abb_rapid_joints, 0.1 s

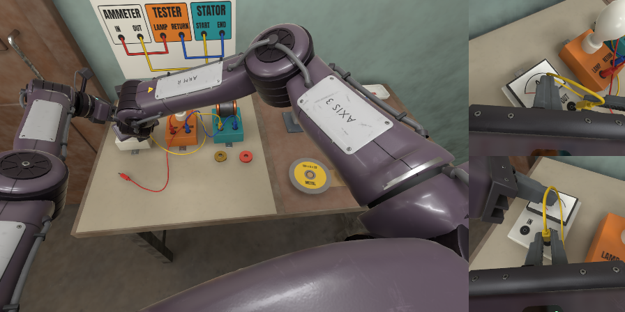R joints 95 -2 -118 66 -41 -22 144, 680 90 89, 68 17 -71, 25 -97 0, 11. L joints 73 -8 56 18 31 -74 76, 754 103 89, 24 -69 -68, -85 -49 19, 0. Torso joints 759. Base. Head -21 54. Camera 126 -25 598, 54 -21 -81, -36 -93 0
T_ROB_R: MoveAbsJ [94.8,-1.6,-117.7,66.4,-40.6,-22.3,144.0], vmax, fine, tool0;
T_ROB_R: g_MoveTo 10.8;
T_ROB_L: MoveAbsJ [73.0,-8.3,56.5,18.2,30.7,-73.7,76.4], vmax, fine, tool0;
T_ROB_L: g_MoveTo 0.0;
Set_torso [759.0];
Set_base [0.0,0.0,0.0];
Set_head [-21.1,54.0];

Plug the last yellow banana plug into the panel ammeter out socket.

T_ROB_R: MoveAbsJ [94.1,-1.9,-117.9,65.8,-40.0,-22.4,143.6], vmax, fine, tool0;
T_ROB_R: g_MoveTo 0.0;
Set_base [-0.1,0.0,0.0];
